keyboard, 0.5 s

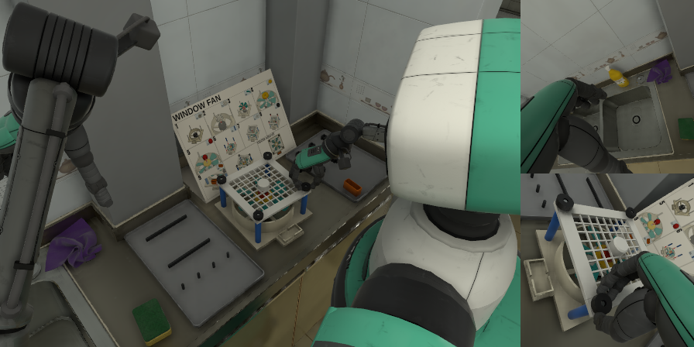R 136 811 814, 0 100 0, -99 0 15, 20, tips 13 27 124, 24 62 125, 6 62 125, -10 40 60, -21 40 54. L -229 332 340, 0 100 0, 87 0 -49, 96, tips 15 12 123, 21 -106 124, 4 -106 125, -13 -107 122, -28 -104 102. Base. Camera 1719, 0 69 73, 100 -1 0

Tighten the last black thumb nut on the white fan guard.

R> d1 w2 e56 j1 x14 ring 0 0 -2 little 0 1 -1
